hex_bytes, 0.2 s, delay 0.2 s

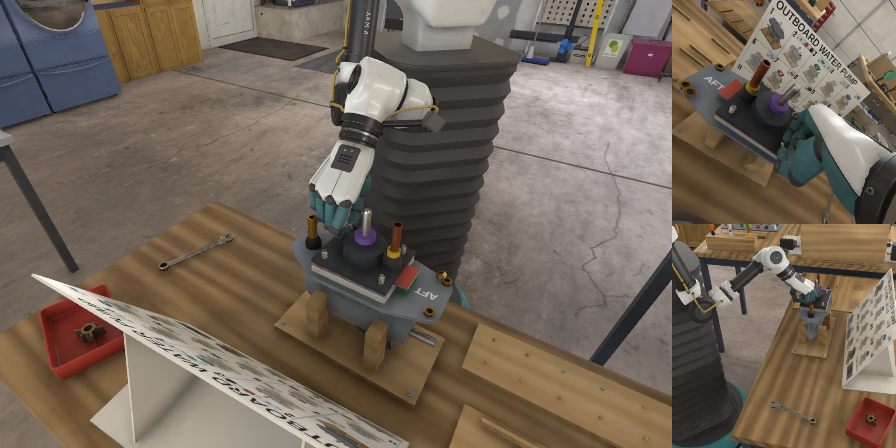R 21 369 463, 0 100 0, -48 0 -88, 2, tips 17 34 107, 18 58 109, 7 43 74, -10 40 66, -22 39 60. Base. Camera 562, 1 61 79, 100 -1 0

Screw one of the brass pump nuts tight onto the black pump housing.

7FE7F48037F97FDBFAFFF80F8837C381B78C7B88008007E78008007E78067FF7DF800800800
